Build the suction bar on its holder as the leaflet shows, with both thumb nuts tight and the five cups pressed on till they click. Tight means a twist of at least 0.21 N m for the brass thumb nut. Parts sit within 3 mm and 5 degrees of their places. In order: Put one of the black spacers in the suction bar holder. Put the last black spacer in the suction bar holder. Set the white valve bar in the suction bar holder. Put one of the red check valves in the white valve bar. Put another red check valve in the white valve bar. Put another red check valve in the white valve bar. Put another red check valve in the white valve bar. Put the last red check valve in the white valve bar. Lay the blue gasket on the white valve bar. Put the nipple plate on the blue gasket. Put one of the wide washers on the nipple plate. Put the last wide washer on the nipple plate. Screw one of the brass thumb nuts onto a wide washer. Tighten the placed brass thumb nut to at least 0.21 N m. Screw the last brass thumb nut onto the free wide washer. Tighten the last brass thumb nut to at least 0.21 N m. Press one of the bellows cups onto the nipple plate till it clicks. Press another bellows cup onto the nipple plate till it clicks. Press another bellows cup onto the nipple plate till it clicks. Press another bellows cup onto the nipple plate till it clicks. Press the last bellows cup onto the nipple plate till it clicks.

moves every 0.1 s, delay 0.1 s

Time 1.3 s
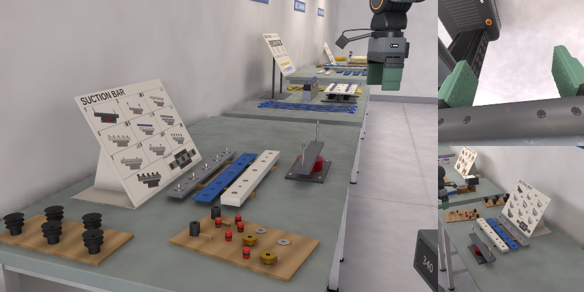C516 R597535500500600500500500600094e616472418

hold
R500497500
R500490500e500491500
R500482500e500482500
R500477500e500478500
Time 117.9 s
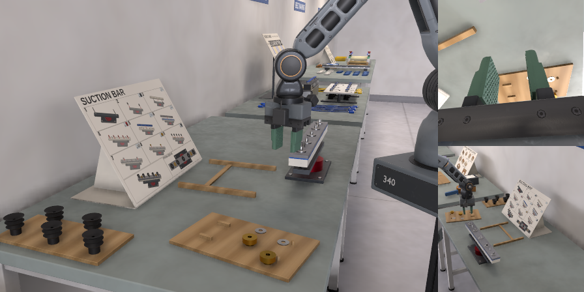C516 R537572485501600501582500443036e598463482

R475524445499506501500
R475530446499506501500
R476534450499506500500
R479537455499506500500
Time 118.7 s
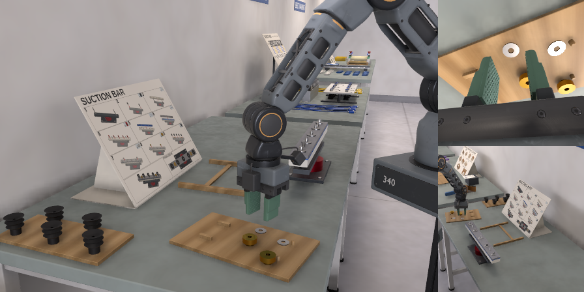C516 R522596452501600501573500432036e576481466

R499505500
R500501500
hold
hold
R500501500
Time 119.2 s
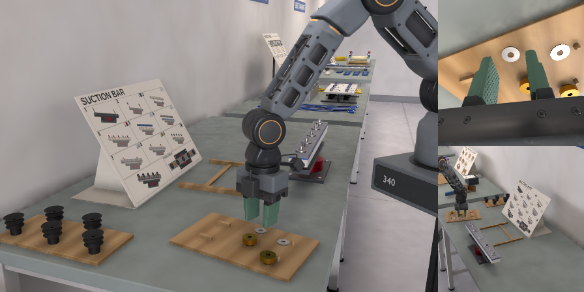C516 R522599451501600501573500432036e574483465

R500504500
R500505500
R500506500
R500505501
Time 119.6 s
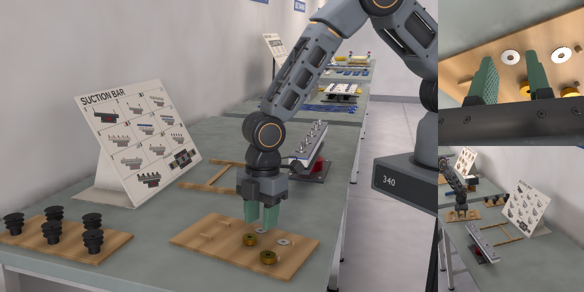C516 R522600451501600501573500432036e573484465

R500505501
R500506500
R500506500
R500506500
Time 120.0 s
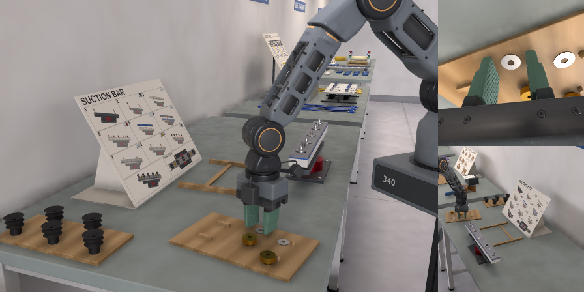C516 R522603452501600501573500432036e572485465

R500505500
R500505500
R500504500
R500500500
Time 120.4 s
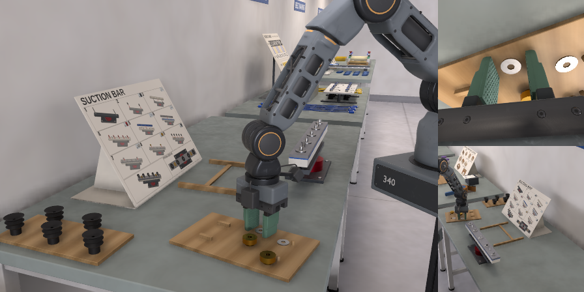C516 R522605452500600500573500432036e571487465

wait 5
R500500500500500500464
hold
hold
hold
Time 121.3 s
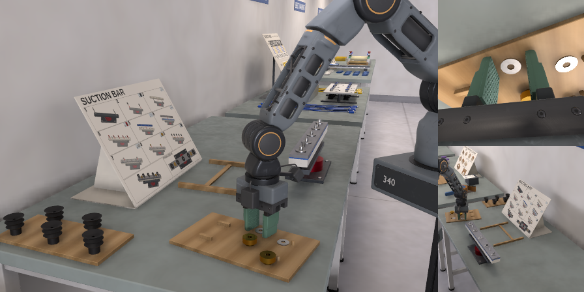C516 R522605452501600501573500432036e571486465

hold
hold
hold
hold
R500487501
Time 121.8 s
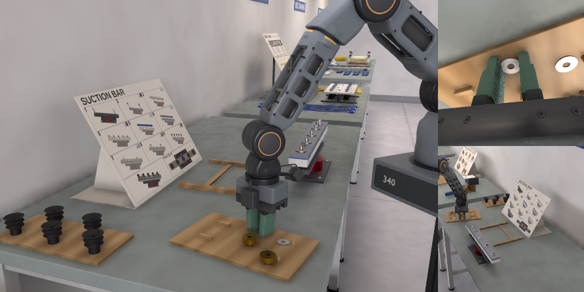C516 R522604452501600501573500432021e571486465

R502473505500501500500
R509464520500505500500
R515463535500509500500
R520465546500511500500
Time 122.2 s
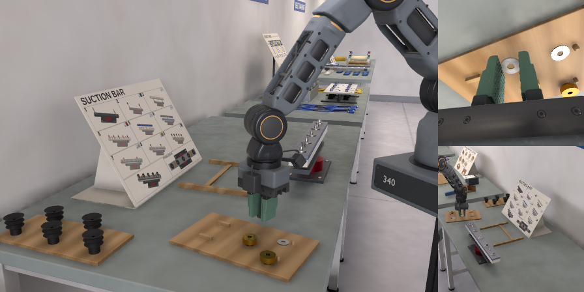C516 R523595455500600501571500430021e577479468

R522467551500511499500
R523470553500512499500
R524473555501512499500
R526476557501512500500
